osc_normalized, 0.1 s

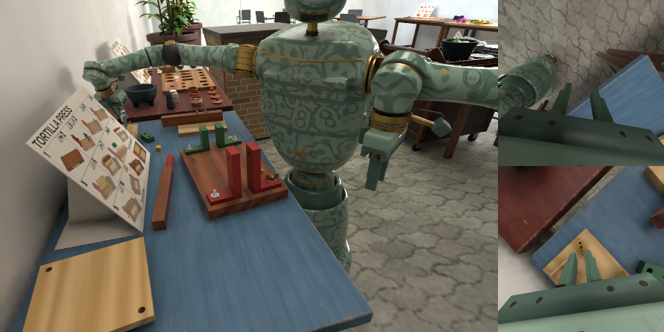R 373 -719 67, -35 -12 -93, -34 94 0, 16. L 443 304 143, 0 0 -100, 99 -11 0, 36. Base. Camera 1004 378 483, -70 -50 -51, -57 82 -3

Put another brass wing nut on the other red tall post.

[0.003, 0.000, -0.059, 0.000, 0.000, 0.000, 0.71, 0.000, 0.000, 0.000, 0.000, 0.000, 0.000, 0.35, 0.000, 0.000, 0.000]
